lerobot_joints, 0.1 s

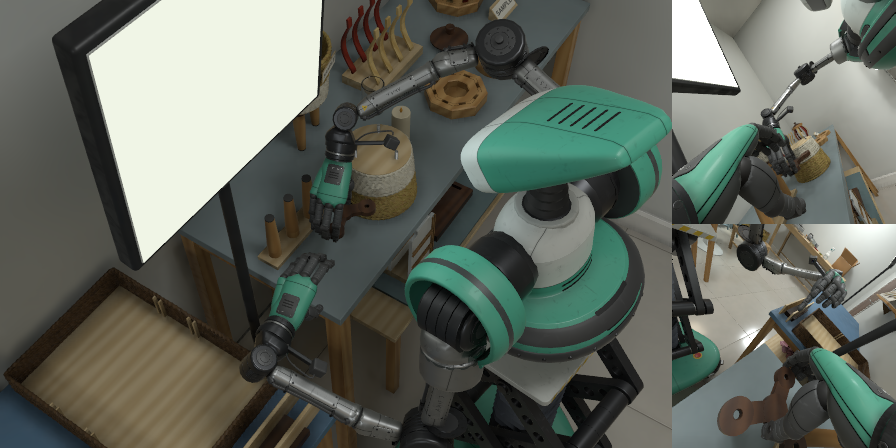R joints 111 14 -121 80 -29 52 101, 451 63 124, 1 0 -100, -43 90 0, 83, tips 15 -1 125, 21 97 125, 3 96 125, -12 91 122, -27 93 108. L joints -6 14 36 120 111 -97 -59, 330 235 178, 21 -74 -64, -25 59 -77, 78, tips 15 0 124, 21 -93 125, 4 -93 125, -12 -94 122, -28 -95 107. Torso joints 274. Base. Camera -351 832 1506, 45 -43 -78, -72 -69 -4
{"right_j1.pos": 111.2, "right_j2.pos": 14.3, "right_j3.pos": -121.2, "right_j4.pos": 80.4, "right_j5.pos": -28.9, "right_j6.pos": 52.4, "right_j7.pos": 101.0, "right_grip.pos": 86, "right_thumb_x.pos": 15.3, "right_thumb_y.pos": -1.1, "right_thumb_z.pos": 124.6, "right_index_x.pos": 21.1, "right_index_y.pos": 97.1, "right_index_z.pos": 125.0, "right_middle_x.pos": 3.5, "right_middle_y.pos": 96.4, "right_middle_z.pos": 125.2, "right_ring_x.pos": -12.4, "right_ring_y.pos": 90.9, "right_ring_z.pos": 121.7, "right_little_x.pos": -27.3, "right_little_y.pos": 92.5, "right_little_z.pos": 107.7, "left_j1.pos": -6.1, "left_j2.pos": 14.5, "left_j3.pos": 35.9, "left_j4.pos": 120.0, "left_j5.pos": 111.0, "left_j6.pos": -96.6, "left_j7.pos": -59.2, "left_grip.pos": 81, "left_thumb_x.pos": 15.1, "left_thumb_y.pos": -0.3, "left_thumb_z.pos": 124.1, "left_index_x.pos": 21.0, "left_index_y.pos": -93.1, "left_index_z.pos": 125.2, "left_middle_x.pos": 4.1, "left_middle_y.pos": -93.3, "left_middle_z.pos": 125.3, "left_ring_x.pos": -12.4, "left_ring_y.pos": -93.8, "left_ring_z.pos": 121.5, "left_little_x.pos": -28.0, "left_little_y.pos": -95.4, "left_little_z.pos": 106.8, "t1.pos": 273.6, "forward.pos": 0.0, "left.pos": 0.0, "turn_left.pos": 0.0}

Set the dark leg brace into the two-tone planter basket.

{"right_j1.pos": 116.9, "right_j2.pos": 19.1, "right_j3.pos": -121.8, "right_j4.pos": 83.8, "right_j5.pos": -27.5, "right_j6.pos": 52.6, "right_j7.pos": 107.0, "right_grip.pos": 71, "right_thumb_x.pos": 15.2, "right_thumb_y.pos": 21.0, "right_thumb_z.pos": 125.2, "right_index_x.pos": 20.4, "right_index_y.pos": 82.3, "right_index_z.pos": 126.1, "right_middle_x.pos": 3.9, "right_middle_y.pos": 89.0, "right_middle_z.pos": 125.2, "right_ring_x.pos": -12.5, "right_ring_y.pos": 91.1, "right_ring_z.pos": 121.7, "right_little_x.pos": -27.2, "right_little_y.pos": 92.4, "right_little_z.pos": 107.8, "left_j1.pos": -6.3, "left_j2.pos": 14.3, "left_j3.pos": 35.7, "left_j4.pos": 119.6, "left_j5.pos": 110.7, "left_j6.pos": -96.7, "left_j7.pos": -59.7, "left_grip.pos": 81, "left_thumb_x.pos": 15.2, "left_thumb_y.pos": 0.2, "left_thumb_z.pos": 124.7, "left_index_x.pos": 21.0, "left_index_y.pos": -93.1, "left_index_z.pos": 124.8, "left_middle_x.pos": 4.1, "left_middle_y.pos": -93.9, "left_middle_z.pos": 125.3, "left_ring_x.pos": -12.5, "left_ring_y.pos": -93.6, "left_ring_z.pos": 121.6, "left_little_x.pos": -28.0, "left_little_y.pos": -95.3, "left_little_z.pos": 106.8, "t1.pos": 276.7, "forward.pos": 0.0, "left.pos": 0.0, "turn_left.pos": 0.0}
